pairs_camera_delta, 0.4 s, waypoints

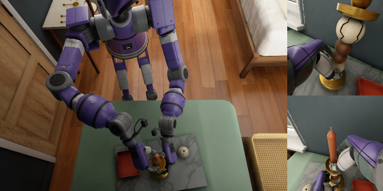R 51 263 753, 64 37 67, -2 89 -46, 11, tips 16 29 124, 15 67 125, 6 43 65, -10 41 58. L 73 344 908, -48 75 45, -63 -66 42, 29, tips 15 -17 124, 16 -77 125, 7 -45 63, -10 -43 56. Base. Camera 1828, -9 -47 -88

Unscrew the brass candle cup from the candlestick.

R: position x=-1 y=+3 z=-2 rotation rx=-2.3 ry=-10.7 rz=-21.5 grip=-11 thumb thumb_x=-1 thumb_y=+5 thumb_z=-2 index index_x=+1 index_y=-7 index_z=-2 middle middle_x=+0 middle_y=+1 middle_z=-2 ring ring_x=+0 ring_y=+1 ring_z=-1 | L: position x=+0 y=+2 z=+5 rotation rx=+0.5 ry=+0.1 rz=-0.1 grip=-15 thumb thumb_x=-1 thumb_y=-27 thumb_z=-7 index index_x=+2 index_y=+26 index_z=-6 middle middle_x=+0 middle_y=+0 middle_z=+0 ring ring_x=+0 ring_y=+0 ring_z=+0
